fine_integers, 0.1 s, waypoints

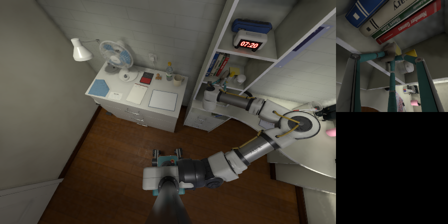R 648 -447 330, 76 -60 -26, -44 -76 48, 13, tips 0 -28 198, 4 8 196, 0 2 194. Base. Camera 131 -11 1015, 38 -1 -93, -4 -100 0
64758,-44674,32961,20568,-1554,13121,1330,0,-2814,19832,374,784,19604,-27,230,19360,0,0,0

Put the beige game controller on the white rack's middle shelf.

64807,-44670,32969,20644,-1622,13122,1542,0,-3015,19867,474,784,19604,-152,345,19388,-30,66,7
